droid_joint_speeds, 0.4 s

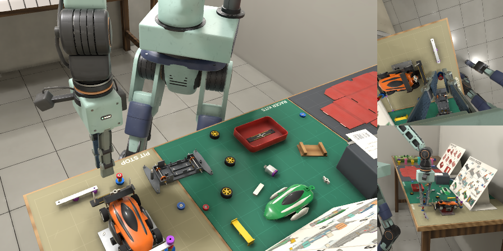R joints 29 42 33 103 -32 44 -114, 526 -35 78, 1 0 -100, -71 -70 0, 18. Torso joints 364. Base. Camera 951 201 576, -76 -12 -64, -21 97 6

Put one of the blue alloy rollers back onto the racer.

[-0.10, 0.15, 0.03, -0.46, 0.05, 0.31, -0.09, 1.00, 0.000, 0.000, 0.000, 0.000]
